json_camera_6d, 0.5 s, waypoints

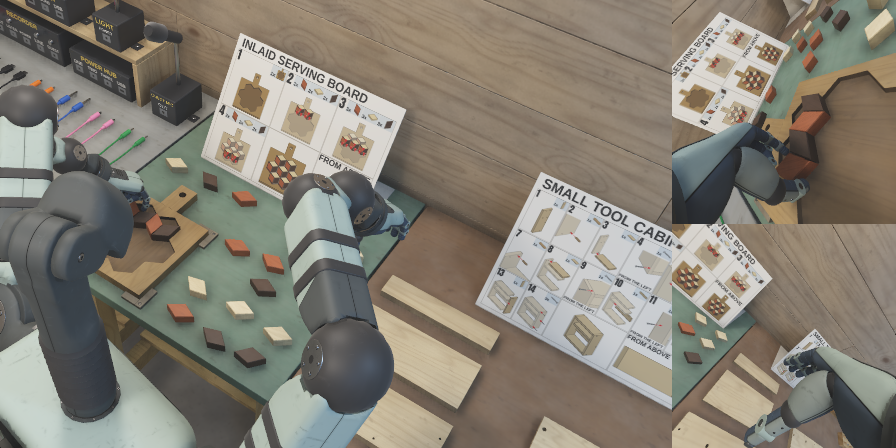R 52 31 1086, -10 67 73, 67 -49 55, 81, tips 13 -10 103, 18 89 104, 3 90 105, -11 90 102. L -429 -28 1483, -9 67 74, -88 29 -38, 24, tips 13 -14 104, 13 -65 105, 6 -36 60, -9 -33 53. Base. Camera 1145, 10 -67 -73
{"right": {"position": [0.052, 0.031, 1.086], "rotation": [-0.734, -0.548, 0.401, 0.671, -0.494, 0.553], "gripper": 0.081, "thumb": [0.013, -0.010, 0.103], "index": [0.018, 0.089, 0.104], "middle": [0.003, 0.090, 0.105], "ring": [-0.011, 0.090, 0.102]}, "left": {"position": [-0.429, -0.028, 1.483], "rotation": [0.467, 0.681, -0.564, -0.880, 0.291, -0.377], "gripper": 0.024, "thumb": [0.013, -0.014, 0.104], "index": [0.013, -0.065, 0.105], "middle": [0.006, -0.036, 0.060], "ring": [-0.009, -0.033, 0.053]}, "base": [0.000, 0.000, 0.000]}

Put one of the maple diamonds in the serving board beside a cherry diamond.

{"right": {"position": [0.052, 0.031, 1.086], "rotation": [-0.734, -0.549, 0.400, 0.671, -0.495, 0.552], "gripper": 0.081, "thumb": [0.013, -0.010, 0.103], "index": [0.018, 0.089, 0.104], "middle": [0.003, 0.090, 0.105], "ring": [-0.011, 0.090, 0.102]}, "left": {"position": [-0.416, -0.043, 1.467], "rotation": [0.459, 0.686, -0.565, -0.883, 0.284, -0.373], "gripper": 0.024, "thumb": [0.013, -0.013, 0.104], "index": [0.013, -0.065, 0.105], "middle": [0.006, -0.036, 0.062], "ring": [-0.009, -0.034, 0.055]}, "base": [0.000, 0.000, 0.000]}
